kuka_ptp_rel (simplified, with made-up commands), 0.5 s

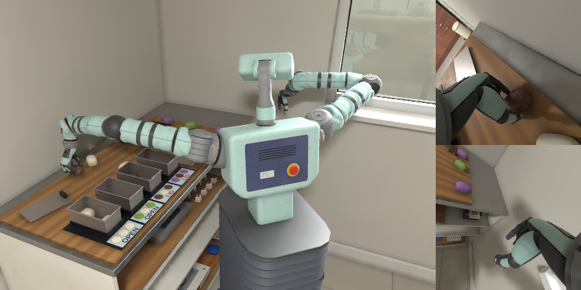R joints 112 99 -87 131 101 -78 85, 463 -273 183, 0 0 -100, 100 0 0, 25, tips 13 14 104, 13 66 105, 5 36 62. L joints 90 86 -114 42 144 -91 131, 456 688 38, 29 -30 -91, 63 -65 42, 24, tips 13 -12 104, 13 -62 106, 6 -36 58. Torso joints 196. Base. Camera -984 503 849, 84 -26 -47, -30 -95 -1

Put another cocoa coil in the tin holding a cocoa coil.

R: PTP_REL {A1 0.01, A2 0.04, A3 0.00, A4 0.05, A5 -0.01, A6 0.00, A7 0.02}
L: PTP_REL {A1 5.18, A2 2.58, A3 1.17, A4 1.23, A5 -1.93, A6 -5.33, A7 0.68}
L: GRIP(9.2)
L: SET_middle({middle_x 0.1, middle_y -1.0, middle_z -1.9})
